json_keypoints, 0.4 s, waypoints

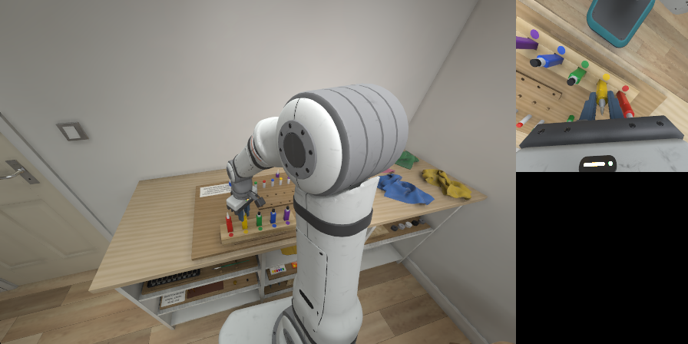R 430 101 138, 1 0 -100, -62 79 0, 20. Base. Camera 8 132 679, 77 -16 -62, -20 -98 0
{"arm": {"points": [429.2, 100.7, 257.8, 442.4, 85.0, 137.9, 417.7, 116.3, 137.7]}, "base": [0.0, 0.0, 0.000]}

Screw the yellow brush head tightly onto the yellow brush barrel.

{"arm": {"points": [428.9, 100.6, 257.7, 454.9, 88.3, 138.0, 405.9, 113.2, 137.5]}, "base": [0.1, 0.0, 0.000]}
